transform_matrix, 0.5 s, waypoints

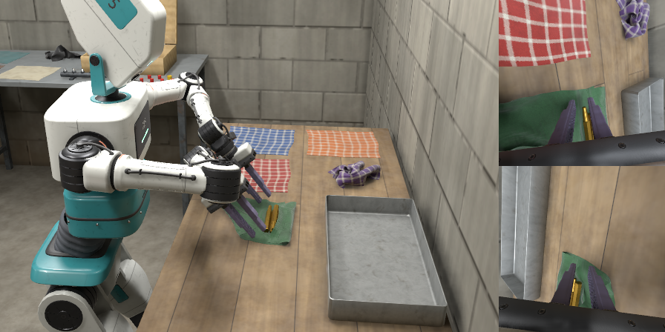R 441 -1 36, 61 -6 -79, -78 8 -62, 26. L 460 209 35, 61 -6 -79, 79 -7 61, 26. Base. Camera 432 -1441 876, -1 91 -41, 100 1 0
right matrix: -0.097 -0.784 0.613 0.441 -0.995 0.076 -0.060 -0.001 0.001 -0.615 -0.788 0.036; gripper: 0.026
left matrix: 0.092 0.787 0.610 0.460 0.996 -0.073 -0.056 0.209 0.001 0.613 -0.790 0.035; gripper: 0.026
base: 0.000 0.000 0.000

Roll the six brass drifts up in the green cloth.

right matrix: 0.167 -0.912 0.374 0.402 -0.982 -0.190 -0.025 0.010 0.093 -0.363 -0.927 0.093
left matrix: 0.095 0.962 0.257 0.389 0.995 -0.092 -0.022 0.244 0.003 0.258 -0.966 0.081
